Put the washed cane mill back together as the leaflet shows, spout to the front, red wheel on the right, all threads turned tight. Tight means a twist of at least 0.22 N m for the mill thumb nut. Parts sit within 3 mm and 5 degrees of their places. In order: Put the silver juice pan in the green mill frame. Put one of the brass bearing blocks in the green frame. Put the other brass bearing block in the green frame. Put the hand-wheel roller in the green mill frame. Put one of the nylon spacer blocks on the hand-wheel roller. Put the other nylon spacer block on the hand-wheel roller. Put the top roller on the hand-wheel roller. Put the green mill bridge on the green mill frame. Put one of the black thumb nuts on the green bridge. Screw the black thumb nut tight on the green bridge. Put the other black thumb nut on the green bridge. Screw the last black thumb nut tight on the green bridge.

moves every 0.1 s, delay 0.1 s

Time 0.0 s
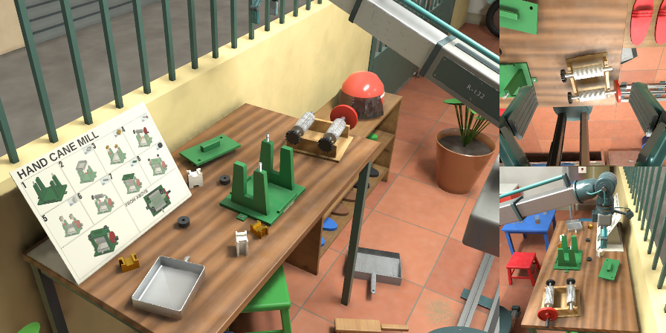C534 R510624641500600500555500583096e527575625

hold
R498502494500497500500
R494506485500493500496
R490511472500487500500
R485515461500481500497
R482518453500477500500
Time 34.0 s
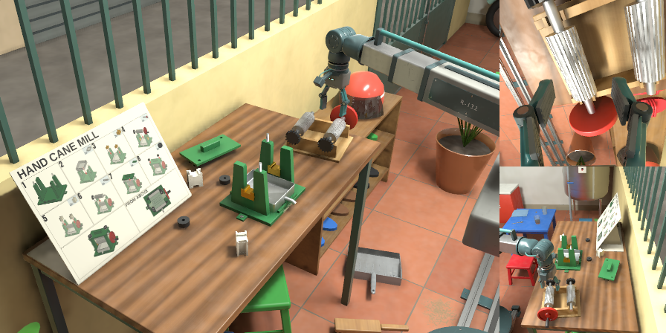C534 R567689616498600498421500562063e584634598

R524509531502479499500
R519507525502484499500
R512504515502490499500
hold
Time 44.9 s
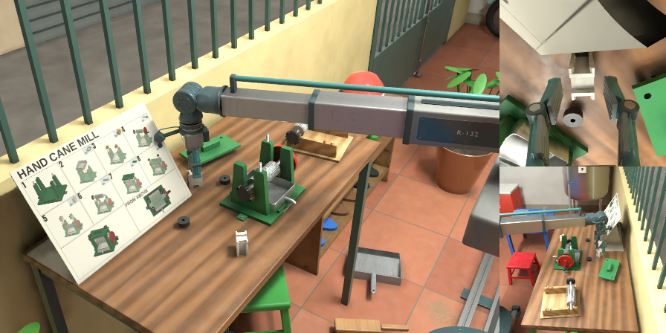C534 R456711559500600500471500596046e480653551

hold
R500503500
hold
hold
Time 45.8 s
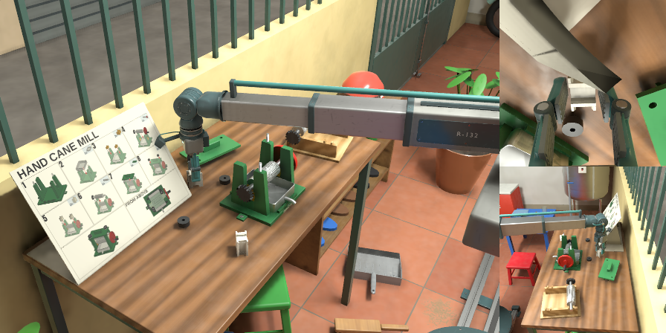C534 R456713559499600500471500596026e480654551

hold
R500498500
R500488500
R500474500
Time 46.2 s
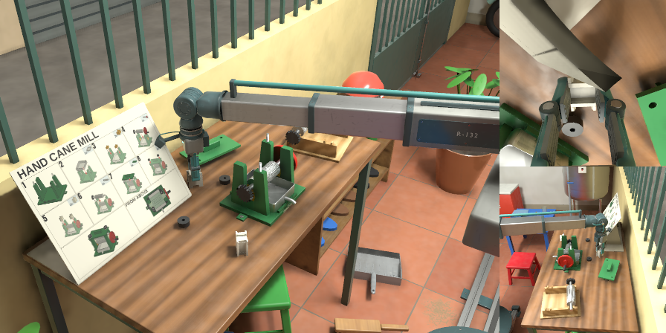C534 R456712559499600500471500596026e480654551

R501457499500504500500
R503444498500509500500
R510438493500515499500
R517438487500520499500
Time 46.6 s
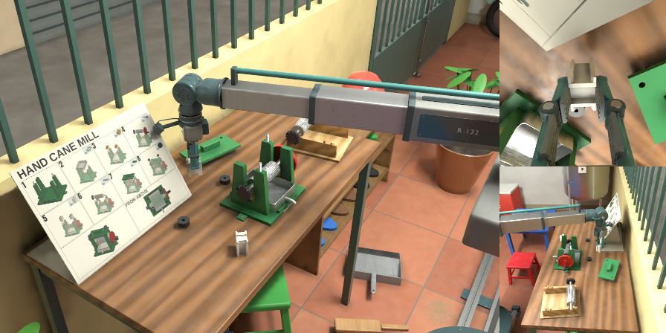C534 R457697558499600500478500597026e481641551

R527443480500523499500
R535449474500525500500
R542457470500526500500
R546464466500526500500
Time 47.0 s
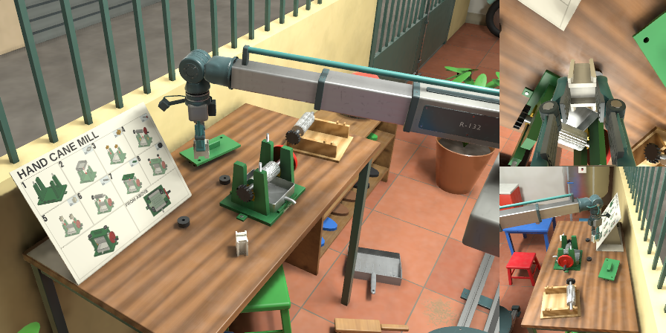C534 R466681551500600500503500600026e490626544

R549470464500526500500
R551474462500525500500
R553478462500525500500
R553482462499525499500
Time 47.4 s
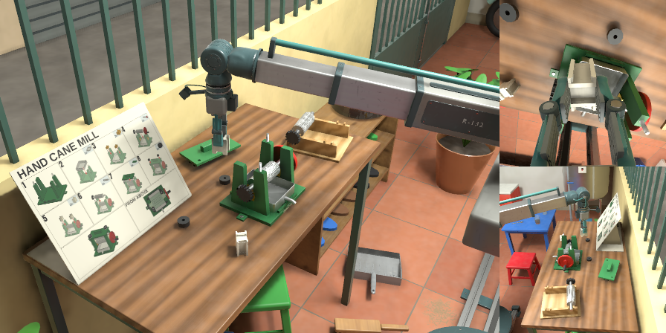C534 R482672539499600501530500595026e506618533

R549489464499524499500
R543498468499522499500
R530510477500516500500
R518518486500510500500
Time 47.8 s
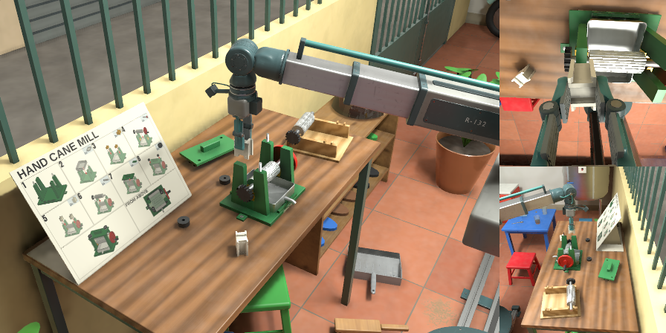C534 R496670529500600500552500585026e520617524

R507517494
R502511499
hold
hold
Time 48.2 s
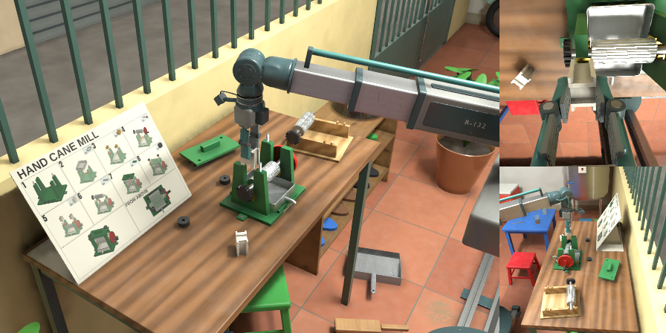C534 R497674527500600500556500583026e522621522

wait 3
R500500500
hold
hold
R500505500
R500510500
R500515500501500500500
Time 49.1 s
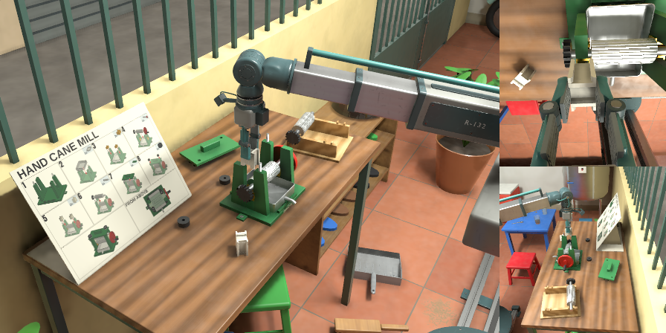C534 R497675527500600500556500583026e522622522

R499519500
R500527500
R500535500
R500537500
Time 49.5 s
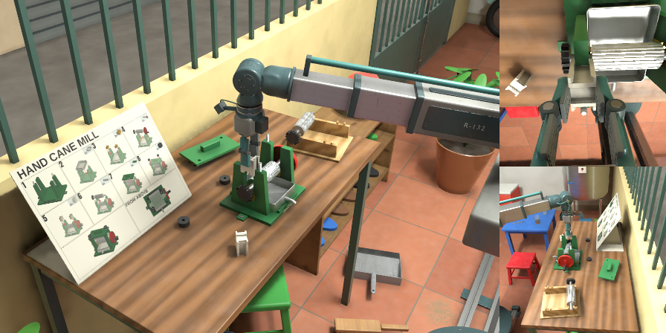C534 R497683527500600501556499583026e522628522

R500534500
R500527500
R500520500
R500512500
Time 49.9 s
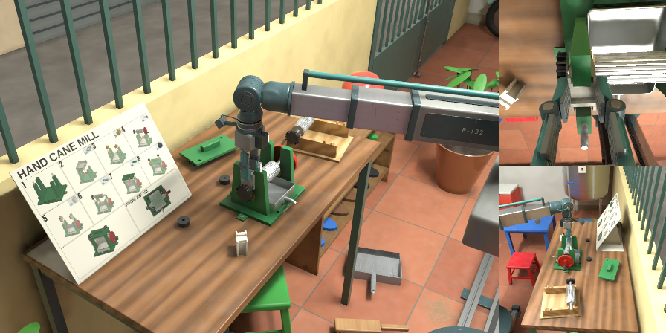C534 R497692527500600501556499583026e522636522

R500506500
hold
hold
hold
R500501500500500500510
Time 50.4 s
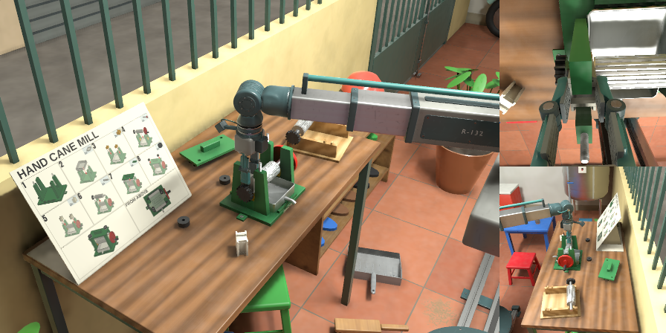C534 R497694527500600501556499583026e522638522

R500501500500500500507
hold
hold
R500493500
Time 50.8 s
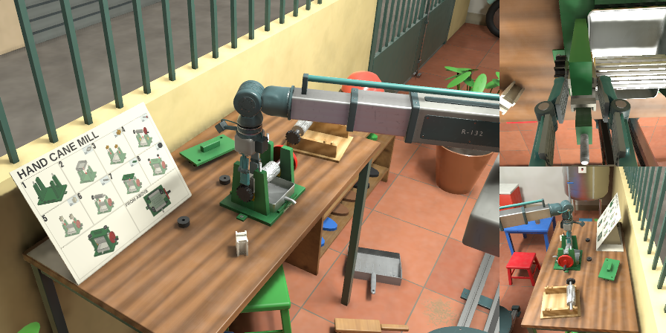C534 R497694527500600501556499583033e522638522

R500482500
R500467500500501500500
R500452499500503500500
R499445494500508500503
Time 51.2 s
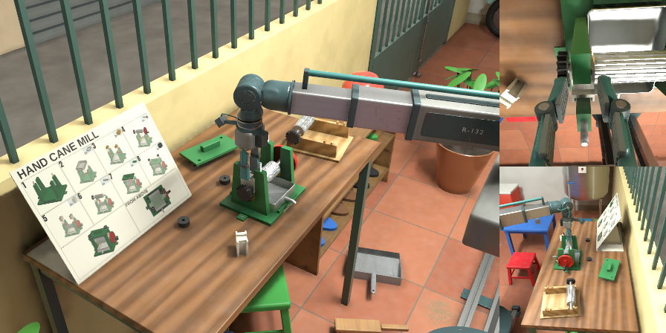C534 R497686527500600501556499583033e522631522

R499444483500514500500
R497457469500520500504
R496477455499523500500
R495499446499524500500
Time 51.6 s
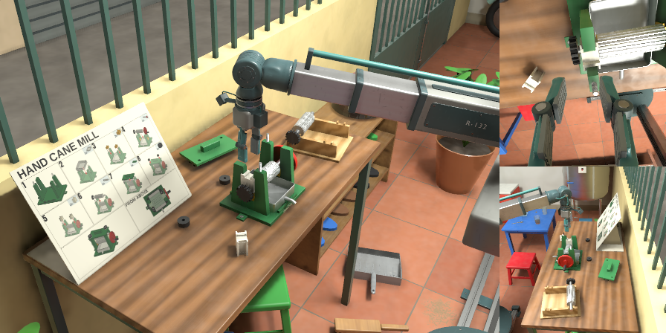C534 R496671520500600501570500571037e521618516

R495517443499524500500
R495527443500524500504
R495533444500525500500
R495536446500525500500
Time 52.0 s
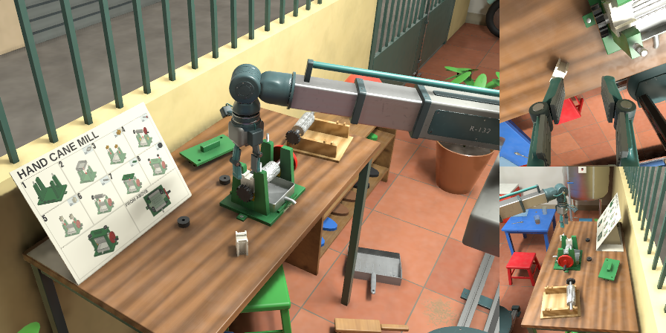C534 R495678503500600501586500551041e519624501

R495540449499525500500
R496542454499524500503
R496546460499523500500
R497544468499521500500
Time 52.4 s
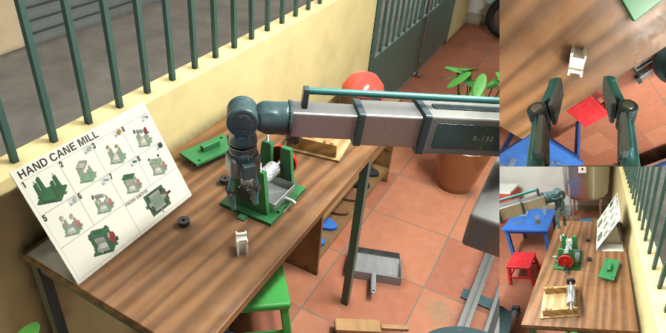C534 R493691488500600501596500527044e518635488

R498539479499517500500
R499528488500512501500
R500516495
hold
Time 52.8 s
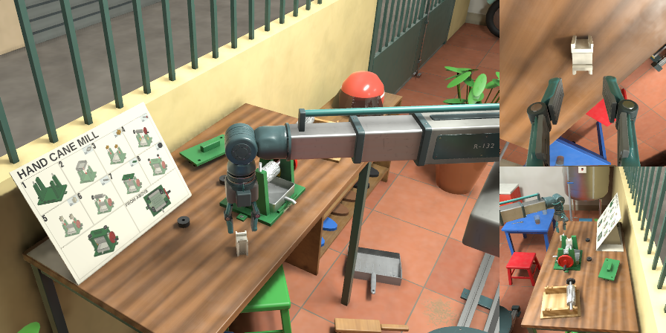C534 R492701482500600500599500511044e517644484

hold
hold
hold
R499506505
R499514510
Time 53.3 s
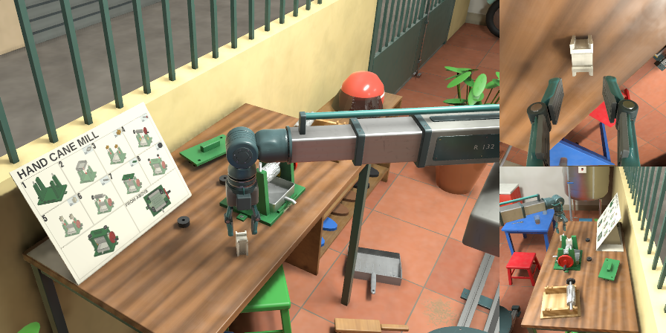C534 R492702482500600500599500511044e518644484

R498522513499500500500
R498527513
R499527509
R500523505
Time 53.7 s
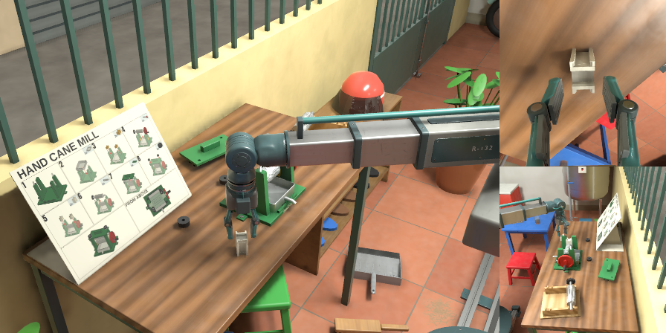C534 R492709486500600500599500511044e517651487

R500515502
hold
hold
R500501500
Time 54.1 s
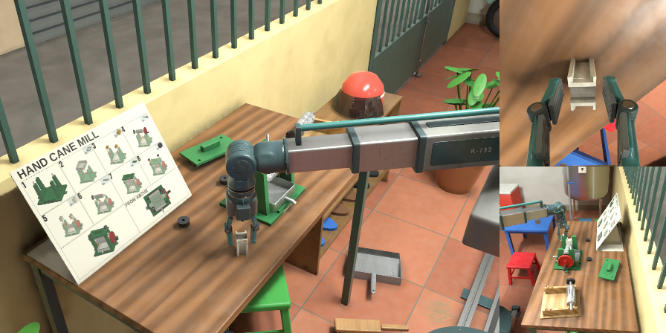C534 R492713487500600500599500511044e517654488

hold
hold
R500500500500500500471
hold
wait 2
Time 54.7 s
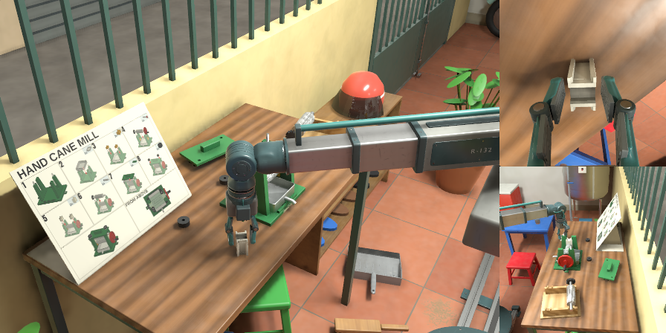C534 R492713487500600500599500511030e517654488

hold
hold
R500493500
R500480500
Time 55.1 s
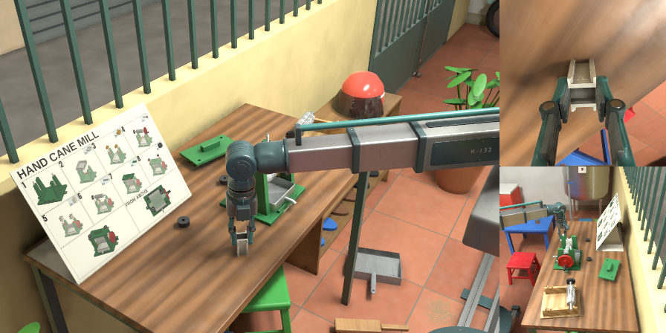C534 R492713487500600500599500511026e517654488

R500462500
R500445500
R500433500
R500426500
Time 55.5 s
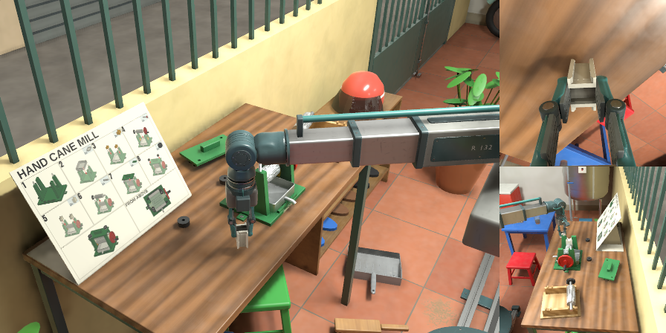C534 R492701487500600500599500511026e517642488

R502424504500497499500
R504425511500490499500
R509433525500484499500
R514446542500479500500
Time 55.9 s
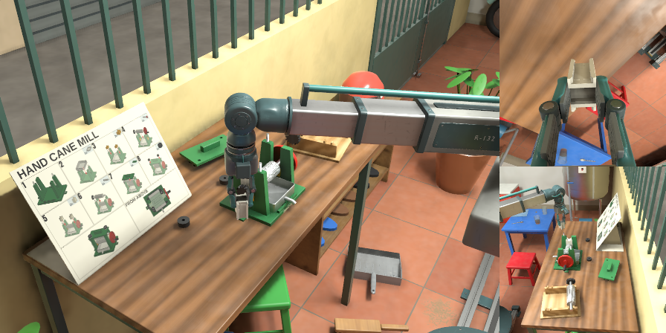C534 R493678488500600500599500516026e518622490

R520462557500477500500
R523476567500476500500
R525488572501476500500
R525496573501476500500
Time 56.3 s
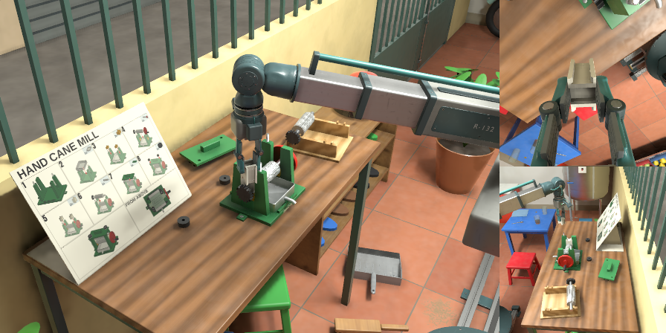C534 R498666505500600499592501539026e524613506

R525501574501477500500
R526504574501477500500
R526505574501477500500
R526507574501476500500
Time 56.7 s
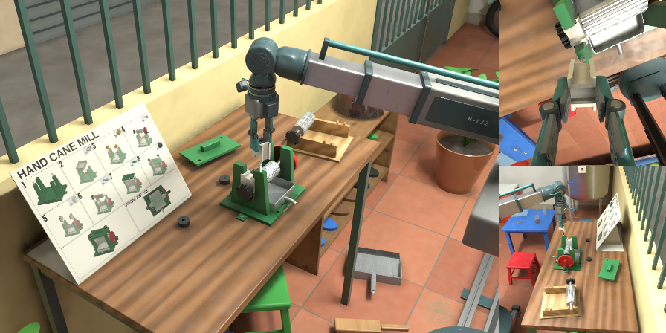C534 R507666528500600499579501561026e532614525

R525508571501477500500
R523510567501478500500
R519515554501482500500
R513520536500488500500
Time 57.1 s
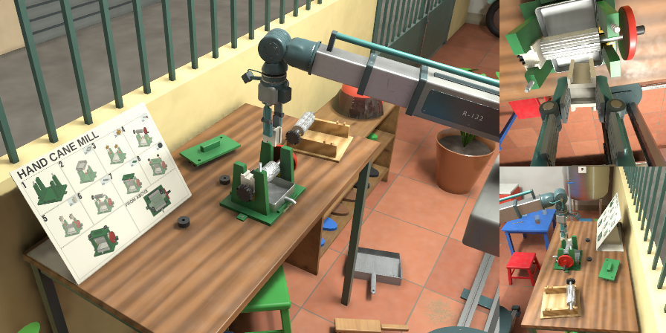C534 R514668550500600500562500578026e538617543

R507520519500493499500
R503514508
hold
R500503501
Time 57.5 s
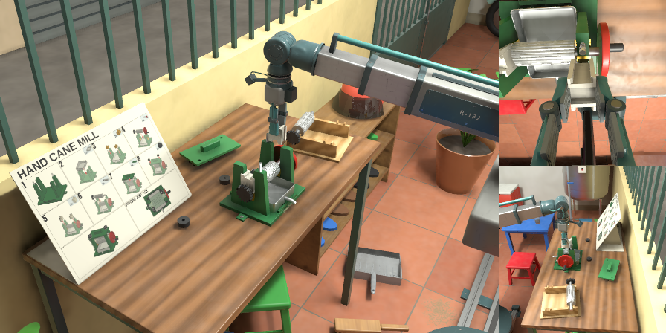C534 R517674556500600500556500583026e540621547

hold
hold
hold
R500504500500501501500
R499509499
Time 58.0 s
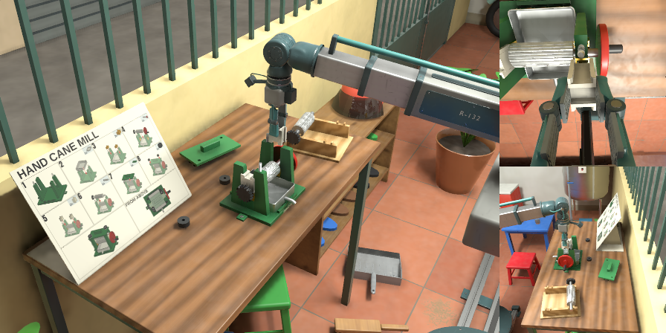C534 R517674557500600500555500583026e540621547

R500515499
R500519499
R500527500
R500534500
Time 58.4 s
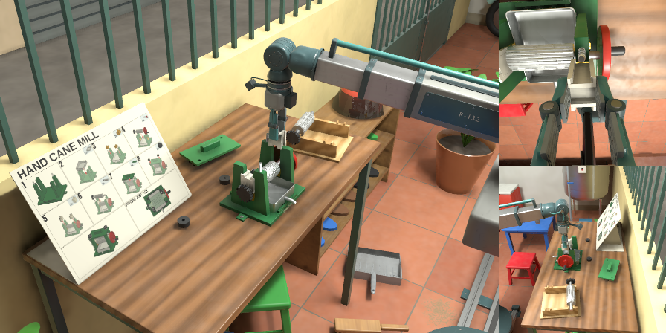C534 R517679556500600500556500583026e540626547

R500537500
R500534500
R500527500
R500520500
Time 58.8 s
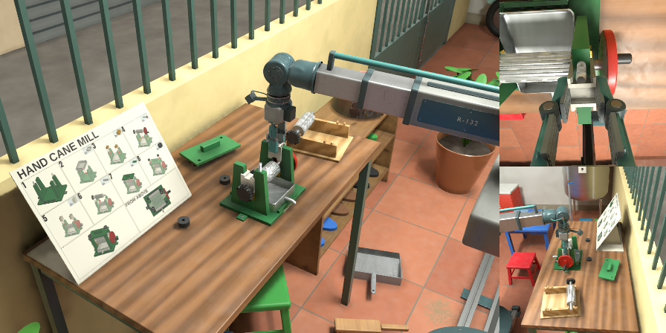C534 R517690556500600500556500583026e540635547

R500513500
hold
hold
hold
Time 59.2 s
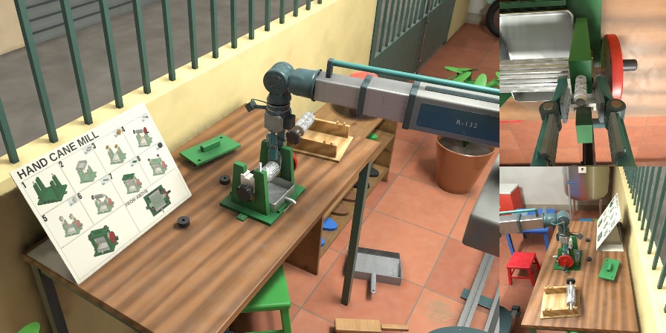C534 R517694556500600500556500583026e540638547

hold
hold
R500500500500500500510
R500500500500500500504
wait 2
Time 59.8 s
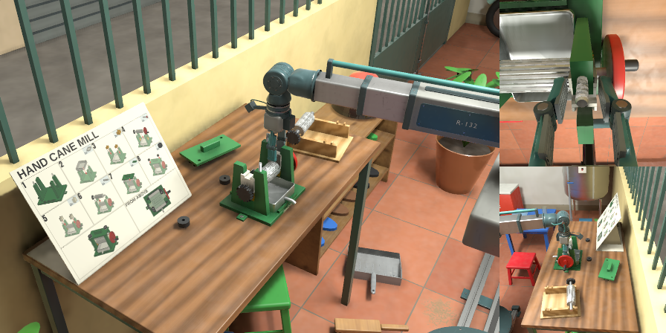C534 R517694556500600500556500583036e540638547

hold
hold
R500493500
R500481500
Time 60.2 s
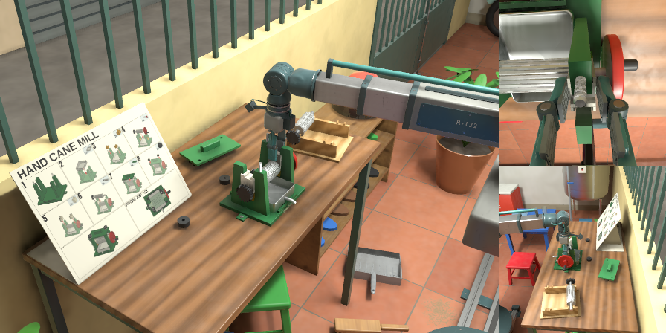C534 R517694556500600500556500583030e540638547

R501468503500497500500
R503460508500493500503
R507462517500486500505
R510472527500481500500
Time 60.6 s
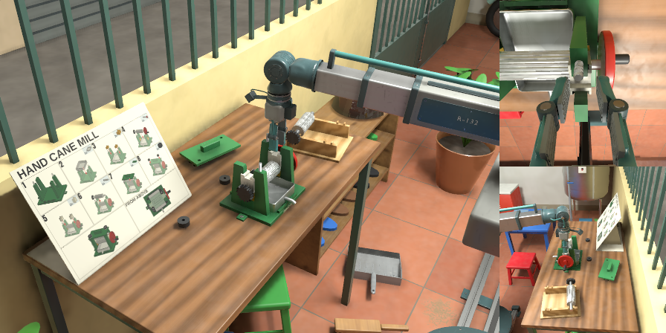C534 R518683558499600500551500586030e541629548

R514484535500477500508
R515493540500475500500
R516498541500474500500
R516501542500473499500
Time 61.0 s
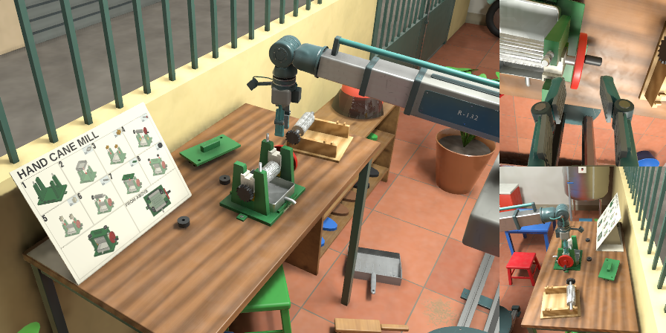C534 R522679569499600499528501596038e544625558

R517502542500473499505
R517503542501473500500
R517504542501473500503
R516505543501474500500
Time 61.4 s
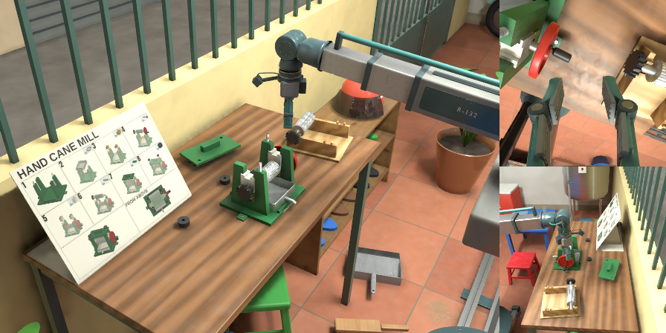C534 R527680582500600499499501600046e548626569

R516505542500474500503
R516505542500474500500
R517505542500473500503
R516505542501473500500
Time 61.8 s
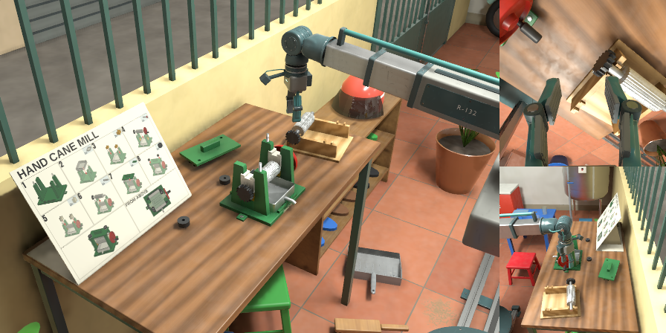C534 R532681595500600499471501596052e552627581

R516505542501473500500
R516505542501473500500
R516506542500473500505
R517507542500474500500
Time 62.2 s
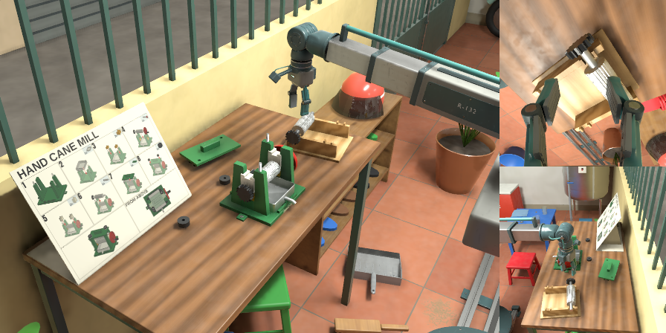C534 R538683608500600500445500583057e556628592

R516508542500474500503
R516509541501474500500
R516511540501474500503
R515514538501474500500
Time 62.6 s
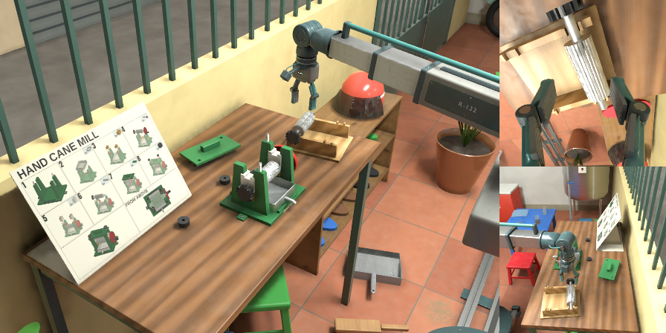C534 R543686621500600500424500565063e560631603

R513516533500477500500
R509517524500481500500
R506514515500486500500
R503509507
